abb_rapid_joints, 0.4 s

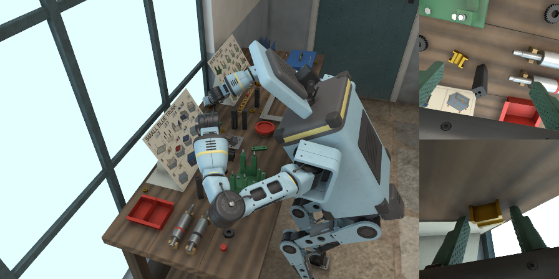R joints 132 29 -126 68 -118 67 -77, 729 -381 18, 45 -55 -71, 77 64 0, 52. L joints 128 59 -67 119 107 -113 64, 420 287 201, -1 0 -100, -1 100 0, 110. Torso joints 320. Base. Camera 3 1127 1083, 35 -70 -62, -92 -39 -7
T_ROB_R: MoveAbsJ [132.2,29.0,-125.8,68.0,-118.5,67.3,-76.8], vmax, fine, tool0;
T_ROB_R: g_MoveTo 52.2;
T_ROB_L: MoveAbsJ [128.1,59.3,-66.7,118.8,107.0,-113.0,64.0], vmax, fine, tool0;
T_ROB_L: g_MoveTo 110.0;
Set_torso [320.1];
Set_base [0.0,0.0,0.0];

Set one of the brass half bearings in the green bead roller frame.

T_ROB_R: MoveAbsJ [132.1,29.0,-125.8,67.9,-118.5,67.3,-76.8], vmax, fine, tool0;
T_ROB_R: g_MoveTo 19.2;
